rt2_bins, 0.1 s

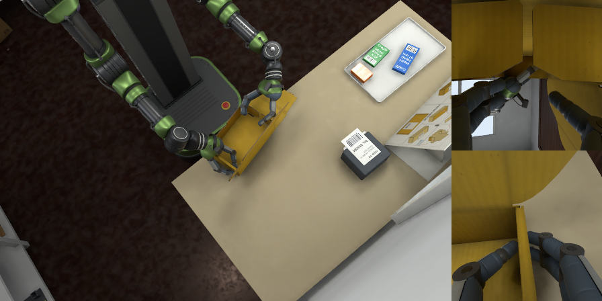R 627 -106 854, 77 7 -63, 18 -98 10, 7, tips 0 -18 145, 12 6 147, -12 5 146. L 542 73 916, 23 -92 -31, 97 22 7, 58, tips 0 38 145, 12 -36 146, -12 -37 146. Base. Camera 1072 -209 2334, -33 8 -94, 61 78 -14

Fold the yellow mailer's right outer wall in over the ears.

0 128 128 128 128 128 128 255 128 128 128 128 128 128 128 128 128 127 131 126 121 132 130 138 128 128 128 128 128 128 128 128 128 128 128 128
